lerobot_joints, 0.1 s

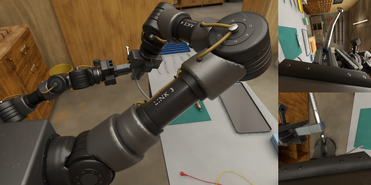R joints -12 122 22 119 -48 35 -44, 449 -378 1083, 24 39 -89, 26 -91 -33, 13. L joints 65 -16 -65 77 -19 -12 -50, 497 -366 1093, 17 -98 1, -32 -5 95, 15. Torso joints 660. Camera -182 -376 1542, 76 -1 -65, -8 -99 -8
{"right_j1.pos": -12.4, "right_j2.pos": 121.9, "right_j3.pos": 21.9, "right_j4.pos": 118.5, "right_j5.pos": -47.8, "right_j6.pos": 34.8, "right_j7.pos": -44.2, "right_grip.pos": 11, "left_j1.pos": 65.2, "left_j2.pos": -15.9, "left_j3.pos": -64.6, "left_j4.pos": 76.9, "left_j5.pos": -18.9, "left_j6.pos": -12.5, "left_j7.pos": -50.3, "left_grip.pos": 13, "t1.pos": 660.3}

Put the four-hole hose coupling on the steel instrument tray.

{"right_j1.pos": -12.4, "right_j2.pos": 121.9, "right_j3.pos": 22.0, "right_j4.pos": 118.5, "right_j5.pos": -47.6, "right_j6.pos": 34.4, "right_j7.pos": -44.1, "right_grip.pos": 0, "left_j1.pos": 64.5, "left_j2.pos": -16.0, "left_j3.pos": -65.2, "left_j4.pos": 78.2, "left_j5.pos": -18.9, "left_j6.pos": -13.3, "left_j7.pos": -50.3, "left_grip.pos": 0, "t1.pos": 660.4}
